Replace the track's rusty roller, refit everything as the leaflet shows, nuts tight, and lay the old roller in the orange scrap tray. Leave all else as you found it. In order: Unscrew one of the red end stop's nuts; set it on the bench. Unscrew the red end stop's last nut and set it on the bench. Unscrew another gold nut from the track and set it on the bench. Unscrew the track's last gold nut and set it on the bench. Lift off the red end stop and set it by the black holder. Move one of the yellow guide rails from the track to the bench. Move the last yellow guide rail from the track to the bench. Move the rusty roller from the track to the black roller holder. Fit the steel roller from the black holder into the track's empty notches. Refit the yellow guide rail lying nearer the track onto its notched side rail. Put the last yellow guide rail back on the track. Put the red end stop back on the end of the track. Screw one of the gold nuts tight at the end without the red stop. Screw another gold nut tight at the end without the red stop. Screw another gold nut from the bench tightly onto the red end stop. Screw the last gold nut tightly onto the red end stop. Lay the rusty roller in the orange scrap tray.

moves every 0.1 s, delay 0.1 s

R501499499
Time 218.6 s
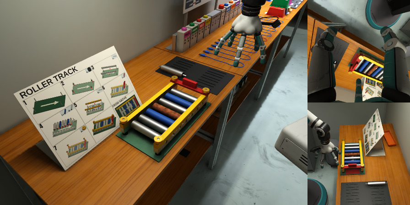C539 R584603452500600500412500453158t500410647i585472647m553573647r447573647l415472647e625488374

B502503502
B508511508
B517522515
B525533522
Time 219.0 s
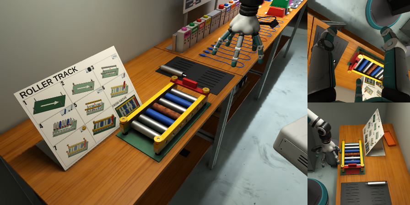C539 R577602451500600500413500451158t500410647i585472647m553573647r447573647l415472647e618488374

B530542528
B534548532
B536551534
B535551534
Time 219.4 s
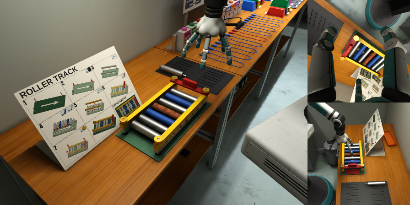C539 R542603448500600500418500443158t500410647i585472647m553573647r447573647l415472647e591488375

B533547532
B530541529
B524533523
R504499501 B517524516
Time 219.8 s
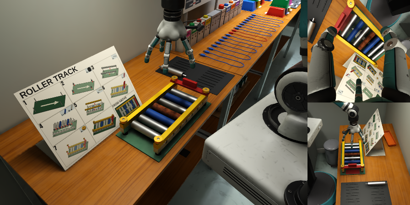C539 R510603441501600500423500437158t500410647i585472647m553573647r447573647l415472647e566488372

B509512509
hold
hold
hold
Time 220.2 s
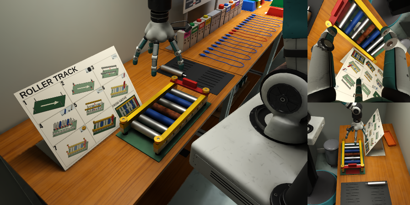C539 R506603440500600500424500435158t500410647i585472647m553573647r447573647l415472647e562488372

hold
hold
hold
hold
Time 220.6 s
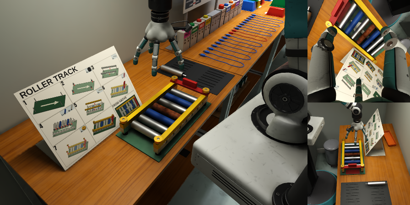C539 R505603439500600500424500435158t500410647i585472647m553573647r447573647l415472647e562488372

hold
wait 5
R503498499
hold
hold
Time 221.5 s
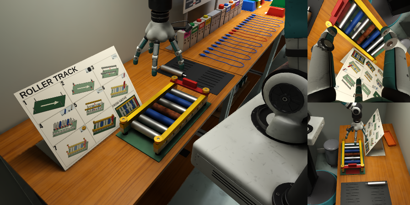C539 R506603439500600500424500435158t500410647i585472647m553573647r447573647l415472647e562488372

hold
R504501501500507500500t500502500i498501500m499499500r501499500l502501500
R508503501500517500500t500505500i495502500m497496500r503496500l505502500
R514507502500531500500t500508500i492503500m495493500r505493500l508503500
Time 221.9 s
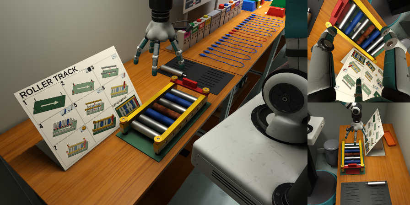C539 R507603440500600500419500441158t500411647i584473647m552572647r448572647l416473647e562488372

R519509504500543500500t500510500i491503500m494492500r506492500l509503500
R523512505500552500500t500510500i490503500m494492500r506492500l510503500
R524513505501557500500t500508500i490503500m494491500r506491500l510503500
R524513504500559500500t500506500i490503500m494491500r506491500l510503500
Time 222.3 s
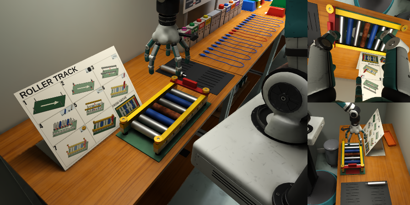C539 R514608441500600500400500504138t500423647i573476647m545562647r455562647l427476647e564488373

R524512505500559500500t500505500i490503500m494491500r506491500l510503500
R525513505500559500500t500506500i490503500m493491500r507491500l510503500
R525514505501559500500t500507500i490503500m493491500r507491500l510503500
R525514505501559500500t500508500i489504500m493491500r507491500l511503500
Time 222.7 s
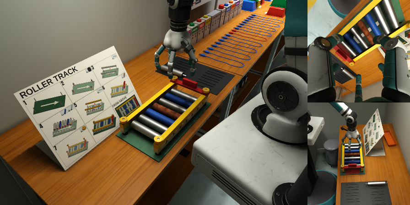C539 R524614444500600500439500579116t500431647i561480647m538552647r462552647l439480647e565488375

R524513505500559500500t500508500i489504500m493491500r507491500l511504500
R524513505500559500500t500508500i489504500m493491500r507491500l511504500
R524513505500559500500t500508500i489503500m493491500r507491500l511504500
R524513505500559500500t500508500i489503500m493490500r507490500l511504500
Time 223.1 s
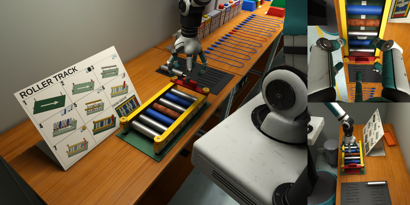C539 R534620446500600500522500597092t500440647i549484647m530541647r470541647l451484647e567489378

R524513505500559500500t500509500i489504500m493490500r507490500l511504500
R524513505500559500500t500510500i488504500m493490500r507490500l512504500
R524513505500559500500t500511500i488504500m493490500r507490500l512504500
R524513504500559499500t500512500i494502500m496495500r504495500l506502500
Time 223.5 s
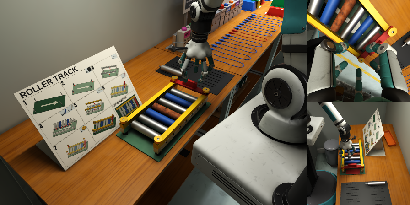C539 R544626449499600500589501545066t500452647i536489647m522530647r478530647l464489647e568490382

R524513504500559499500t500512499i494502499m496495499r504495499l506502499
R522515504501559500500t500511499
R520517504501558500500t500503499i498501499m499498499r501498499l502500499
R515520502500554499500t500508497i486505494m491488494r509488494l514504494
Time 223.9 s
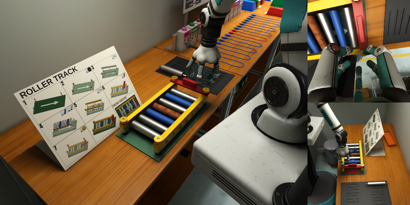C539 R553632451499600500592501460047t500466646i529491646m517524646r483524646l471491646e570492388

R510521502500548499500t500500501i499500500m500499500r500499500l501500500
R505517501500535500500t500503501
R502511500500521500500t500501502r496505503
R501505499501510500500t500507498i492503497m495493497r505493497l508503497
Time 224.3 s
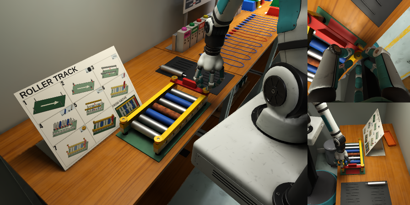C539 R557640452500600499552500414041t500468647i526492646m516522646r484522646l474491646e570496394

Rt500518491i475508486m485479486r515479486l525508486
Rt500501500i502499501m501502501r499502501l498499501
hold
hold
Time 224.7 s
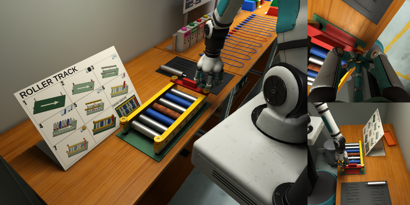C539 R557641452500600500547500412021t500478643i516495642m510513642r490513642l484495642e570496394

hold
hold
R500499499i501500500l499500500
hold
hold
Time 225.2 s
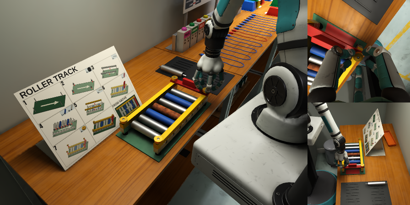C539 R557641452500600500547500412041t500472646i527491646m517523647r483523647l473491646e570496394

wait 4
R501503499
R501507499
R501509499
R500509500t500501500i499500500m499499500r501498500l501501500
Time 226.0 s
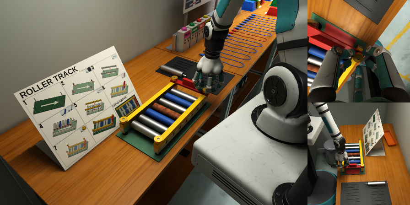C539 R557644452500600500547500412041t500472646i527491646m517523647r483523647l473491646e569497396

Rt500504500i496501500m497496500r503496500l504502500
R501501499r503495500
Rt500505500i496502500m497496500r503495500l505501500
Rt500505500i496502500m497496500r503495500l505501500
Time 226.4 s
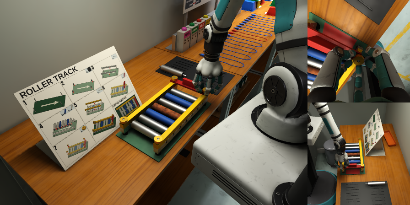C539 R557645452500600500547500412031t500476646i524492647m514519647r486518647l477493647e569498397

Ri496502500m497496500r504495500l505501500
Rt500505500i495501500m497496500r504495500l505502500
Rt500499500i495501500m497495500r501499499l501500500
R501499500500496500500i497501500m500499500
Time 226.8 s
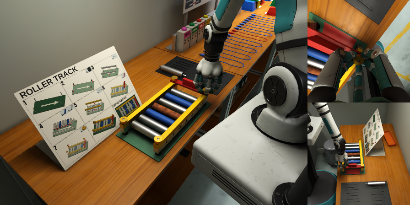C539 R557645452500600500547500412025t500479647i520494647m512516648r488516648l479493647e569497397

R501500500500478500500t500505498i494502497m496495497r505493496l507502497
R500500500500458500500t500509496i490503494m493491494r509489494l512504494
R500499499500448500500t500510496i489503493m493490493r510488493l513505493
R500499499500446500500t500510495i487503493m492489492r510487492l514505493
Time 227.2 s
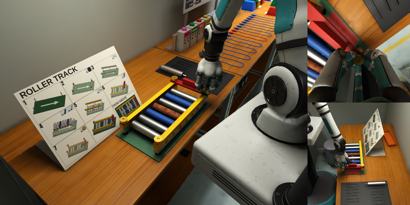C539 R557645452500600500584500447023t500479646i520495646m511515647r488515647l481494647e569498397

R501499499500446500500t500510495i485503492m491488491r511486491l514505492
R501499499500446500500t500511494m490487491l515505492
R500499499500446500500
R500499499500446500500t500511495m490488492
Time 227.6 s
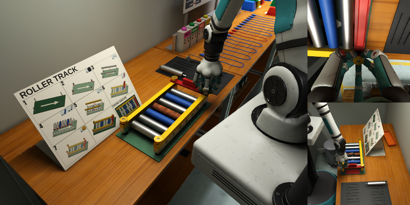C539 R557645452500600500597500523023t500480646i520495646m511515646r489515647l481494646e569498397

R500499499500445500500r511486490l514504492
R501499499500445500500
R501499498500446500500
R501499498499446500500
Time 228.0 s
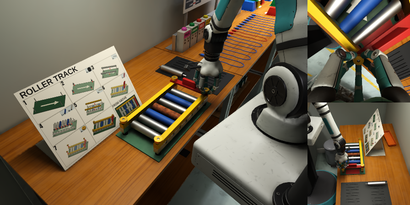C539 R557645452500600500542500591023t500480646i520495646m511515646r489515647l481494646e569498397

R501499498499446500500
R501499498500446500500
R501499498500446500500
R501499498500446500500
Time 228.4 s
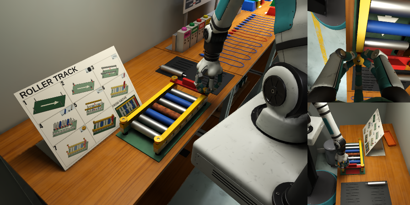C539 R557645452500600500474500596023t500480646i520495646m511515647r489515647l481494646e569498397

R501499498500446500500
R501499498500446500500
R502499498500446500500
R502499498500446500500i485502493r512486490l514503493
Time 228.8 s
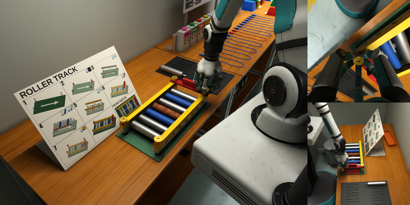C539 R557645452500600500408499539023t500480646i519496646m511515647r488515647l481494646e569498397

R502499498500445500500
R502499499500445500500
R502499499500446499500
R502499499500446499500
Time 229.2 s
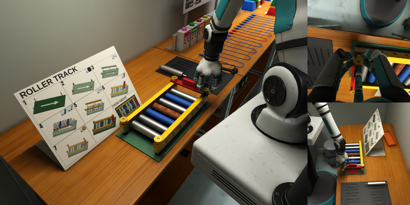C539 R557645452500600500404500470023t500480646i519495646m511515647r488515647l481494646e569498397

R502499499500446500500
R502499499500446500500i486502493m491489492
R502499499500446500500t500505498i493501497m495494497r506493496l507501497
R502499499500446500500t500500499i500500501m501500500r501500500l500501500
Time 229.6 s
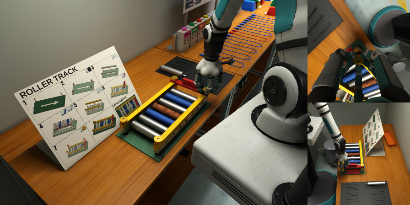C539 R557645452500600500455500411023t500480647i519495646m511515646r488515647l481493647e569497397

R502499500500456500500t500499500i501500500r500501500l499500500
R501499500500477500500m501501500
Rt500499499i501499499r500501499l500500499
R501499499500499500500t500499499i501499499m501501499r500501499l499500499
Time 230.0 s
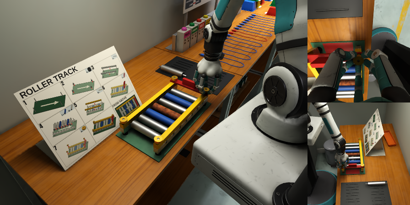C539 R557645452500600500493500400027t500478646i521495647m512517647r486517647l479493647e569497397

Rt500495499i505497499m503504499r498504499l495499499
Rt500496500i504497500r497506499
Rt500497501r498505500l497499501
R501500500500510500500i501499501r499502500l499499501
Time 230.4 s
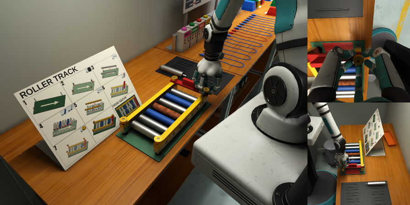C539 R557645452500600500494500400036t500474646i525493646m515520646r484521646l475493646e569497397

R501500500500531500500
R501499500500548500500
R500498502501554500500l499495501
R500498502500555500500l498494501
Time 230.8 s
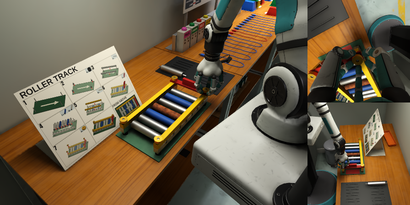C539 R557645452500600500439500420037t500474647i525492647m515521646r484521646l476495646e569497397

R501498501500555500500l499495501
R501497499500555500500l500499500
R501497499500554500500
R500498499500554500500
